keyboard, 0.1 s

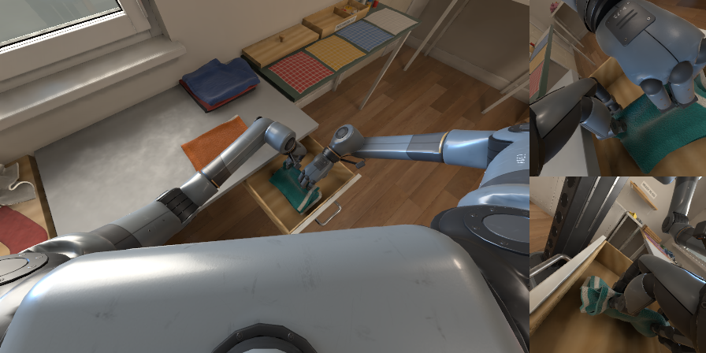R 167 629 263, -18 97 -14, -77 -23 -59, 3, tips 14 29 124, 23 46 123, 6 52 127, -13 48 121. L 113 627 360, -14 99 -10, -78 -17 -60, 4, tips 15 -28 124, 24 -49 124, 6 -50 125, -13 -48 121. Base. Head -5 64. Camera 1355, 0 90 44, 100 0 0

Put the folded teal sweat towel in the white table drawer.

R> d2 f2 w1 i1 x3 L> d1 f2 w1 x4
